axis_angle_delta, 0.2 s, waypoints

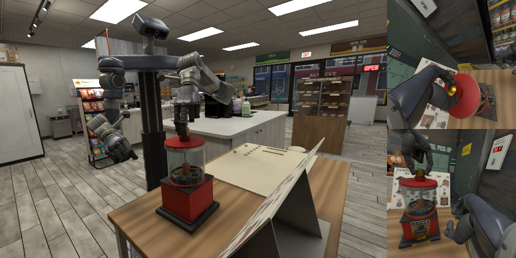R 536 -148 1086, 35 55 -76, 92 -6 38, 8, tips 17 31 106, 18 64 108, 7 43 74, -10 40 66, -21 39 59. L 612 -5 1191, -1 0 -100, -88 48 1, 29, tips 16 -25 124, 24 -68 125, 6 -70 126, -10 -43 56, -22 -41 51. Base. Camera 1130 -170 1314, -91 35 -22, 37 93 -4

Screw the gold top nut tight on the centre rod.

right position: 0.0 0.0 0.0; rotation: -0.98 0.18 -0.03 0.1; gripper: 0.8; thumb: 0.1 0.0 0.0; index: 0.0 0.1 0.0; middle: 0.0 0.0 0.0; ring: 0.0 0.0 0.0; little: 0.0 0.0 0.0
left position: 0.2 -0.1 0.1; rotation: 0.00 0.00 1.00 25.3; gripper: 2.8; thumb: 0.0 0.0 0.0; index: 0.0 0.0 0.0; middle: 0.0 0.0 0.0; ring: 0.0 0.0 0.0; little: 0.0 0.0 0.0
base: 0.0 0.0 0.0
